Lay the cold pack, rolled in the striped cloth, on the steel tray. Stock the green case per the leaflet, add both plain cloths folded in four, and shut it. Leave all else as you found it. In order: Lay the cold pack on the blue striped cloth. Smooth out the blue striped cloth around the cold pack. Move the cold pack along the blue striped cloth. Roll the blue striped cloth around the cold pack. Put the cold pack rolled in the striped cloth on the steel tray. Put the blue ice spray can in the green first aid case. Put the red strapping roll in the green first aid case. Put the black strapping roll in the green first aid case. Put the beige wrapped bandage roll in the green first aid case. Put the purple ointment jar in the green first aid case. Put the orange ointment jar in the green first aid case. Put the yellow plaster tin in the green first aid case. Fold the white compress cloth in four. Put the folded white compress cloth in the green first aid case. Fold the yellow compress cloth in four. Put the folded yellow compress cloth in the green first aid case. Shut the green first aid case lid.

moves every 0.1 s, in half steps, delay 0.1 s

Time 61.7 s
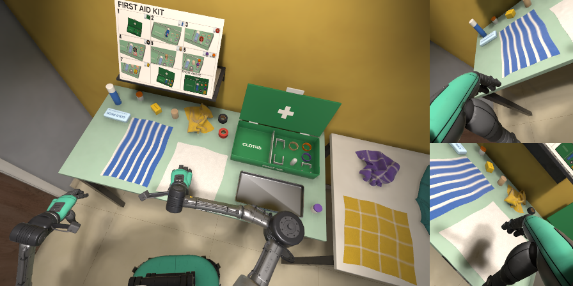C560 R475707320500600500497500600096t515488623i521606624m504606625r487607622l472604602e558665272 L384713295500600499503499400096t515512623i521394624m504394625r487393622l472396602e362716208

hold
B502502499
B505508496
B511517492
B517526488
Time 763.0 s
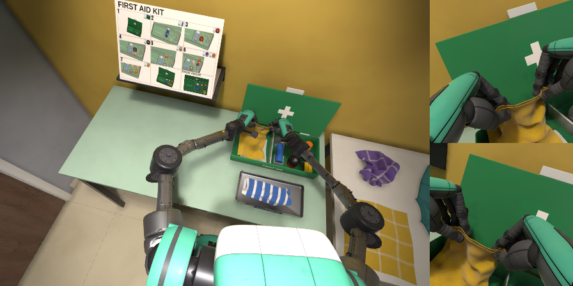C560 R583722402465583544514458590000t514541625i522551626m504549627r487547622l472549609e627675282 L562722407552583523471542414000t516464625i522450626m503451626r487453622l472451610e468665325

hold
Lm501505498
hold
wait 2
R499498496 L498500494
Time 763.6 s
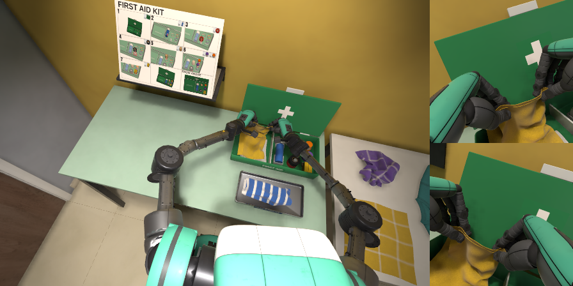C560 R583722402465583544514458590000t514541625i522551626m504549627r487547622l472549609e627675282 L562722407552582523471542414000t516464626i522450626m504450626r487453622l472451610e468665325

R497498490 L494498489
R494498481503500501500 L491498480502500499500
R489498474506500500500 L491500471504500499500
R488498470 L489502468506498498500
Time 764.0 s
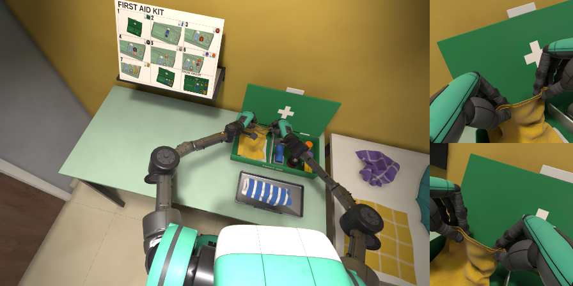C560 R582722399465582546514456589000t514541625i522551626m504549627r487547622l472549609e629679279 L561722403552582524471544415000t516464626i522450626m504450626r487453622l472451610e463667323

R489500468506500498500 L489500468508500498500
R489500468508498498500 L489500468508500498500t501482494i498510496e467518488
R491504467508498499500 L489502468506500498500
R491504467508500499500 L491504467506500498500t501483494i498509496
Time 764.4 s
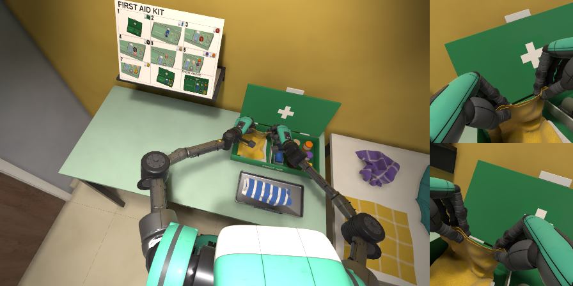C560 R580722393466580549513452587000t514541625i522551626m504549627r487547622l472549609e632683274 L559722397553580529472548417000t516464626i522450625m504450626r487453622l472451610e458670321

R489506468506500500500 L490506470508500498500
R490508470508500498500 L490510470508500498500
R491510471508500498500 L490512470508500498500
R491514471508500499500 L491514471508500498500
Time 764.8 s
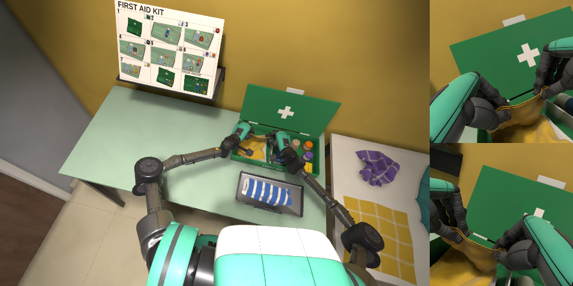C560 R578724386467577554512447584000t514541625i522551626m504549627r487547622l472549609e634691266 L556724390554577534473553420000t516465626i522451625m504451626r487453622l472451610e451677317

R491518471508500499500e499530471 L493518471510502497500
R493522471510500497500e497530472 L491520473510500497500
R491520473510500497500 L491520473508500498500t501481494i498509496
R491520473508500499500 L491522473508500498500t501482495
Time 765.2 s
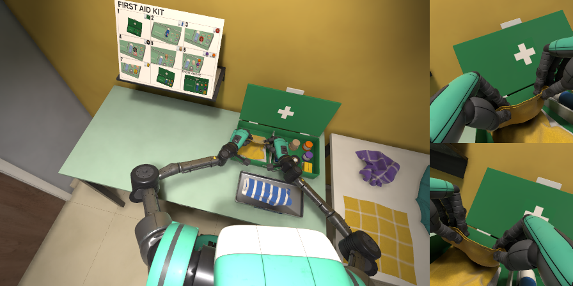C560 R576728380468574559511441580000t514541625i522551626m504549627r487547622l472549609e633698260 L555728384555574538474559423000t515465626i522451625m504451626r487453622l472451610e448683313

R492520475508500499500 L492522475508500498500
R494516481506500498500 L496516480506500498500t501482494
R496510489504500499500 L498510488504500499500
R499504496
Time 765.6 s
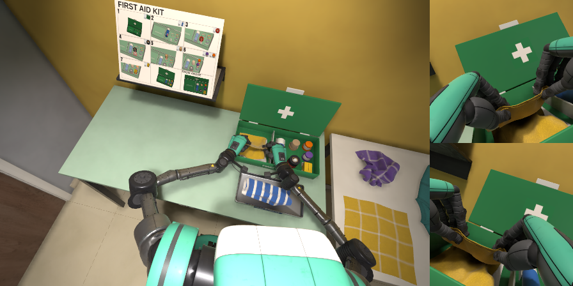C560 R575731376469572562511438577000t514540625i522551626m504549627r487547622l472549609e631703255 L553731380556572541475562426000t515464626i521451625m504451626r487453622l472451610e446688310

hold
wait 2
R499500498 L499500498
R499502498 L499502498
R499506498502500499500 L499504496
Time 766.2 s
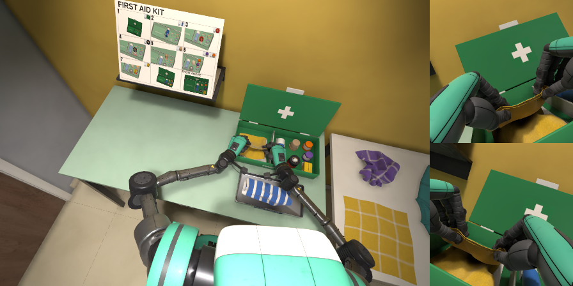C560 R575731376469572562511437577000t514540625i522551626m504549627r487547622l472549609e631704255 L553731380556572542475563426000t515464626i521451625m504451626r487453622l472451610e446688310

R499508496 L499506496502502499500e500500500
R498510494502500499500 L498508494
R496510495 L498510494503500501500
R496510495502500499500 L498510494
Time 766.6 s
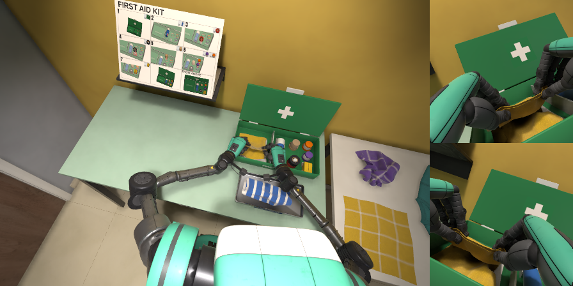C560 R574733375469571563511437577000t514540625i522551626m504549627r487547622l472549609e630706253 L553733379556571542474563427000t515464626i521451625m504451626r487453622l472451610e446689309

R499506496 L499506496502500499500
L499504498
R500500500
hold
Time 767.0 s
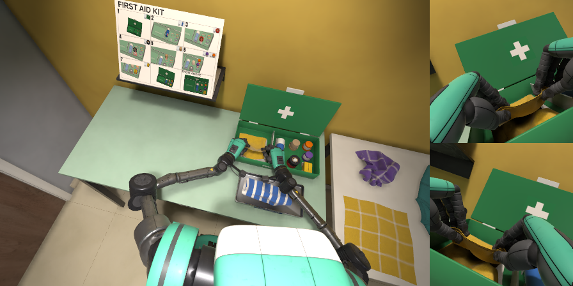C560 R574734374469571564510436576000t514540625i522551626m504549627r487547622l472549609e629707252 L553734379556571543474564428000t515465626i521451625m504451626r487453622l472451610e446690309

hold
R499498498t504527488m501491495 L499498498i499508497r500499500
Rt503516493i498492497m500498497r500506501l499505501 L499496498t501490496i500501499m500498498r500494500l499495500
R499498496t501498498i499507499m500509498r500513501l498515501 L499496496t500502498i500495499m500488499r499483502l499485501
R499496496t501486500i499515500m500520501r500515500l500522500 Lt500509499i500484501m500484500r500484500l500483500
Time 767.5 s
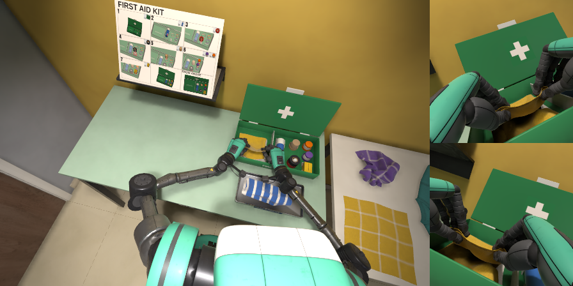C560 R574734374469571564510436576000t514541624i521552626m503551625r487553622l471555610e629707252 L553734378556571543474564428001t515464625i521450626m504447625r487447622l471446610e445689309

Rt501484500i499517499m501517500r500515499l501515499 L499498498t500511500i500482501m501487500l501484500
R501496497t501486501r500510499 L499496498t500509500i500485500m500491500r501493499
R499496498t500495500i500505500l501502499 L499496496i500494499r500495500l501495499
R499496498 L499496496t500501500r500496500
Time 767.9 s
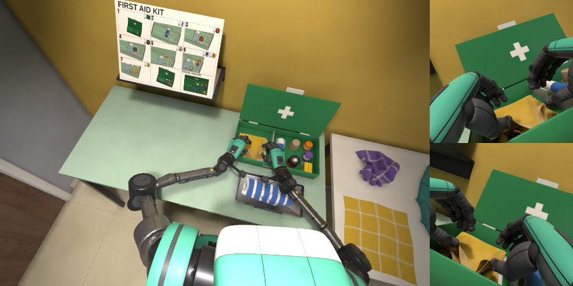C560 R574734374469571564511436576028t515525624i521568625m504568625r487568621l472570609e630707252 L553733378556571543474564428027t515474624i521432625m504433625r487433622l472430610e445689309

R499496496
L499496498
R499498498
hold
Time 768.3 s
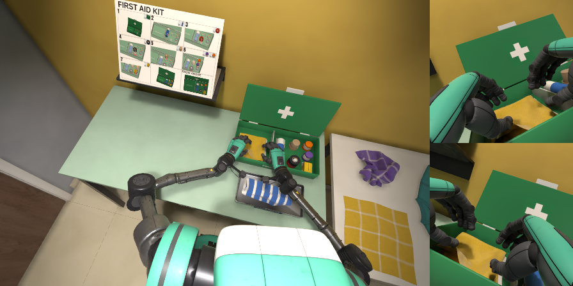C560 R574733373469571564510436576028t515525624i521568625m504568625r487568621l472571609e630707252 L553733377556571543474564428028t515475624i521432625m504432625r487432622l473429609e444689309

hold
hold
hold
R501496497 L497496497
R506492492 L492492496
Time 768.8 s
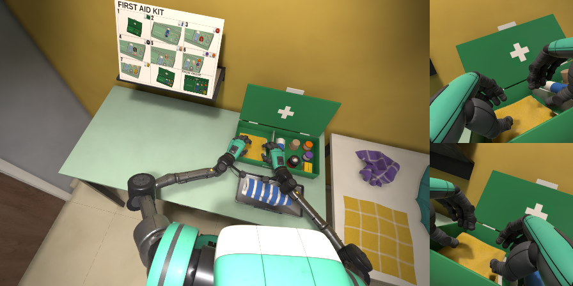C560 R574733373469571564510436576028t515525624i521568625m504568625r487568621l472571609e630707252 L552733377556571543474564428028t515475625i521432625m504432625r487432622l473429609e444689309

R510486484498500501500 L485486492498500501500
R512480479496500501500 L480480490496500501500
R511476477496500499500 L480478485496500501500
R508476479496500499500 L484478484496500501500
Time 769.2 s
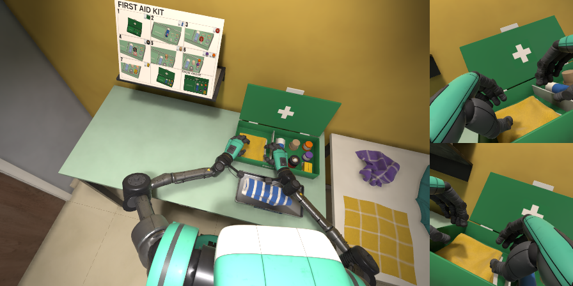C560 R576729369469572562511437577028t515526624i521568625m504568625r487568621l472571609e635703249 L549729375556572541474563427028t515475625i521432625m504432625r487432622l473429609e440686308

R502476480496500501500 L491476484494500502500
R496474482494500502500 L494474483494500500500
R496474480494500502500 L496474480494502500500
R496474480494500502500 L494474481496502501500e486472502
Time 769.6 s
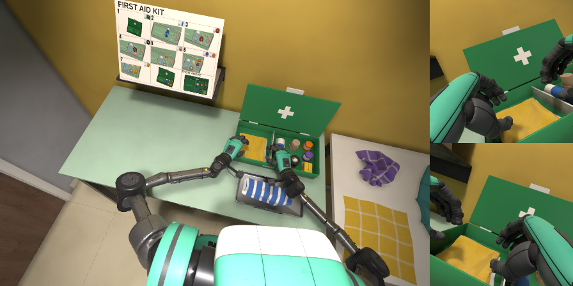C560 R576724365469574560512440579028t515526624i521568625m504568625r487568621l472571609e639699248 L547724371556574538473559424028t515475625i521432625m504432625r487432622l473429609e436681307

R494472481494500502500 L496472480494500502500e489472504
R496472480494500500500 L496470482494500502500e487476500
R496470480 L496470480494500502500e487478498
R496472480496498501500 L496472480496500501500
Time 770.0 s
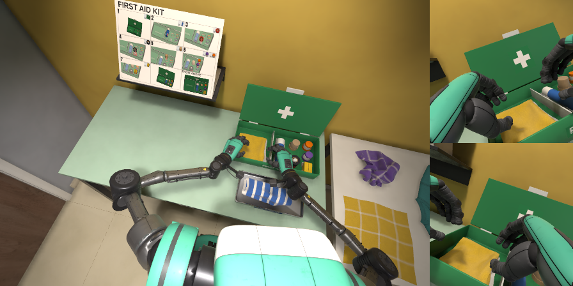C560 R575718361468576557512443581028t515526624i521568625m504568625r487568621l472571609e642694248 L546718367555576535473556422028t515475625i521432625m504432625r487432622l473429609e433676307

R496480487496498501500 L497480484496500501500
R498486492496500501500 L499486492
R499492496 L497492497
hold
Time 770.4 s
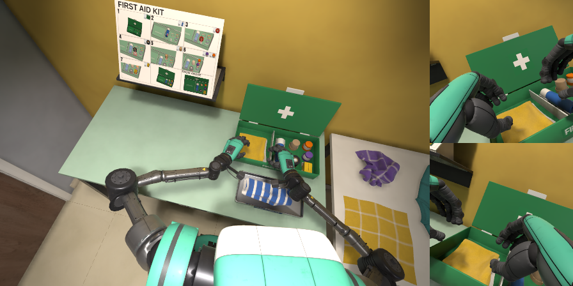C560 R574715358467577555512445583028t515526624i521568625m504568625r487568621l472571609e644692248 L546715365554577534472555421028t515475625i521432625m504432625r487432622l473429609e432674307

L500500500
hold
Rt500497500i500503500m500503500r500503500l500503500 L500500500t500502500i500497500m500497500r500497500l500497500
R502492506501500497500t500492500i500508500m500508500r500509500l500508500e502490508 L494498500500502500500t500508500i500492500m500492500r500491500l500492500
R506484513501502496500t500487500i500513500m500513500r501512500l500512500 L485496501t500513500i500487500m500487500r500489500l500488500
